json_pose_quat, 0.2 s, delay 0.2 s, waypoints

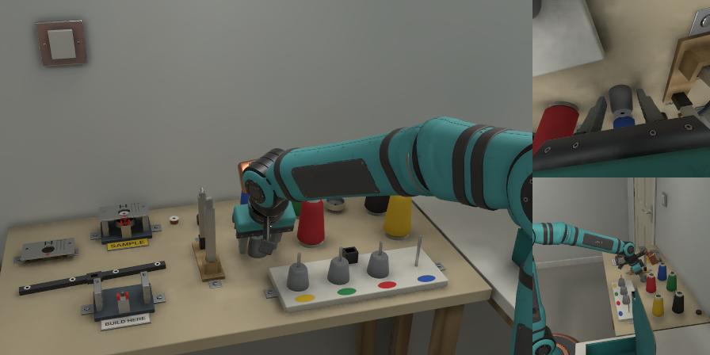R 707 16 22, 41 -13 -90, 31 95 0, 54. Camera -184 581 734, 74 -48 -47, -54 -84 1
{"arm": {"position": [0.707, 0.016, 0.022], "rotation": [0.220, 0.152, 0.963, -0.034], "gripper": 0.054}}

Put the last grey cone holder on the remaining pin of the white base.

{"arm": {"position": [0.707, 0.015, 0.022], "gripper": 0.031}}
